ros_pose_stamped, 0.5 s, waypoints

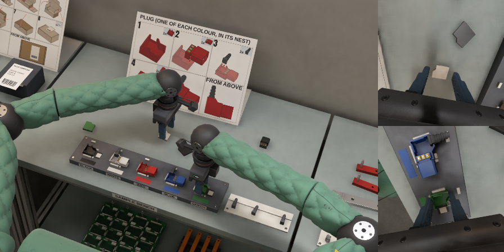R 696 -86 38, 0 0 -100, 100 -5 0, 35. L 870 100 36, 0 0 -100, -100 9 0, 49. Base. Camera -426 -402 1532, 65 21 -73, 36 -93 5
right_pose: {position: {x: 0.6957, y: -0.0862, z: 0.0382}, orientation: {x: -0.725, y: -0.688, z: 0.002, w: 0.000}}
right_gripper: {position: 0.0347}
left_pose: {position: {x: 0.8696, y: 0.1005, z: 0.0357}, orientation: {x: -0.673, y: 0.740, z: 0.000, w: 0.001}}
left_gripper: {position: 0.0487}
base: {forward: 0.0000, left: 0.0000, turn_left: 0.000}

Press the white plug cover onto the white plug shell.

right_pose: {position: {x: 0.6958, y: -0.0860, z: 0.0378}, orientation: {x: -0.725, y: -0.688, z: 0.002, w: 0.000}}
right_gripper: {position: 0.0447}
left_pose: {position: {x: 0.8704, y: 0.1009, z: 0.0142}, orientation: {x: -0.674, y: 0.739, z: 0.000, w: 0.000}}
left_gripper: {position: 0.0181}
base: {forward: 0.0000, left: 0.0000, turn_left: -0.001}
